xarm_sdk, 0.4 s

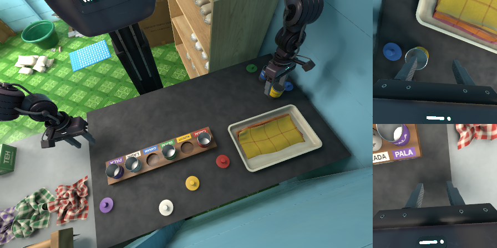R 291 -310 111, 20 -2 -98, -15 -99 -1, 47. L 387 482 99, 21 3 -98, 17 -99 0, 72. Base. Camera 654 14 693, -41 10 -91, 40 91 -8
right.set_servo_cartesian([290.8, -309.7, 110.7, -179.7, -11.7, -8.4])
right.set_gripper_position(360)
left.set_servo_cartesian([387.1, 481.7, 99.0, 179.7, -12.6, 9.8])
left.set_gripper_position(558)
base.move(0.0, 0.0, 0.0)

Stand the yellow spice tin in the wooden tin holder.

right.set_servo_cartesian([290.7, -309.9, 110.7, -179.6, -11.7, -8.4])
left.set_servo_cartesian([379.2, 521.7, 95.5, 179.9, -11.6, 14.0])
